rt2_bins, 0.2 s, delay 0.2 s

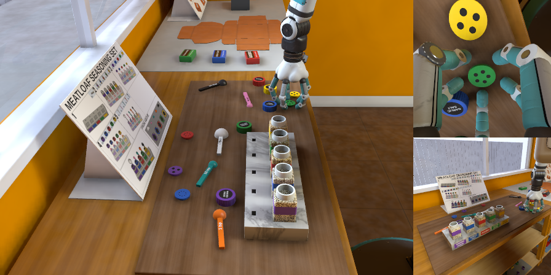R 376 -378 23, 0 0 -100, 0 100 0, 55, tips 0 -36 146, 34 -11 146, 21 29 146, -21 29 146, -34 -11 146. Base. Camera 671 837 660, -1 -85 -53, -100 4 -4

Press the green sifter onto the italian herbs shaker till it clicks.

0 128 128 128 128 128 128 180 128 133 128 123 130 128 126 124 128 131 124 128 133 130 128 128 128 128
